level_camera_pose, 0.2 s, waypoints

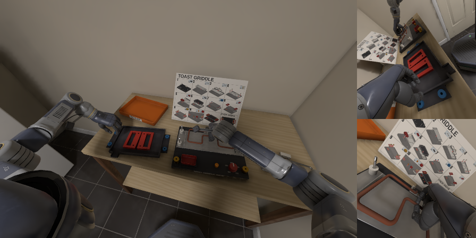R 173 571 420, 1 100 3, 16 -4 99, 0, tips 18 42 105, 19 57 108, 6 44 64, -9 41 57, -21 40 52. L -360 556 448, 1 100 7, -100 1 2, 21, tips 15 -29 124, 21 -65 126, 4 -65 126, -12 -66 122, -28 -67 109. Base. Camera 627, 0 71 70, 100 0 0
R543643355501600503516496599000t500500500i500500500m500500500r500500500l500500500 L410639362501600507400501502021t500500500i500500500m500500500r500500500l500500500 B500500500

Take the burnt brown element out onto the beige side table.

R543643355501600504516496599000t503518487i504480486m500500499r499501499l500500499 L410639362501600507400501502022m500499500
